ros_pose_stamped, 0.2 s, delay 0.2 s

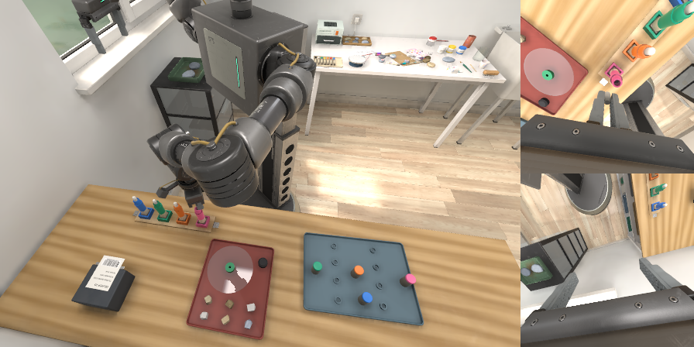R 391 -229 1351, 1 -9 -100, 79 61 -5, 110. L 427 212 967, 0 0 -100, -35 -94 0, 11. Base. Camera 522 675 1646, -39 -50 -78, -78 63 -2
right_pose: {position: {x: 0.3906, y: -0.2291, z: 1.3509}, orientation: {x: 0.442, y: 0.896, z: -0.039, w: 0.022}}
right_gripper: {position: 0.1100}
left_pose: {position: {x: 0.4272, y: 0.2123, z: 0.9672}, orientation: {x: -0.984, y: 0.179, z: 0.002, w: 0.002}}
left_gripper: {position: 0.0112}
base: {forward: 0.0000, left: 0.0000, turn_left: 0.000}

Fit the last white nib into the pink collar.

right_pose: {position: {x: 0.3902, y: -0.2283, z: 1.3514}, orientation: {x: 0.442, y: 0.896, z: -0.039, w: 0.022}}
left_pose: {position: {x: 0.4372, y: 0.1909, z: 0.9543}, orientation: {x: -0.984, y: 0.179, z: 0.000, w: 0.000}}
left_gripper: {position: 0.0074}
base: {forward: 0.0001, left: 0.0000, turn_left: 0.000}
